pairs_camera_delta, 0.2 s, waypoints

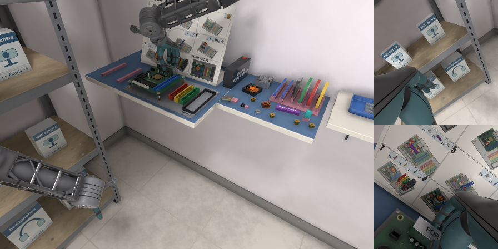R -84 -247 956, -2 78 62, 55 -51 66, 17, tips 13 28 124, 21 60 125, 3 60 125, -13 59 122. L -343 289 795, 0 77 63, 81 37 -45, 96, tips 15 12 123, 21 -106 124, 4 -106 125, -13 -107 122. Camera 1364, 0 -77 -64

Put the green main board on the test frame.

R: position x=+0 y=+1 z=+1 rotation rx=-0.1 ry=-0.7 rz=+0.0 grip=-15 thumb thumb_x=+7 thumb_y=+52 thumb_z=-32 index index_x=-1 index_y=-30 index_z=-15 middle middle_x=+2 middle_y=-16 middle_z=-8 ring ring_x=+1 ring_y=-10 ring_z=-4 | L: position x=+0 y=+0 z=+0
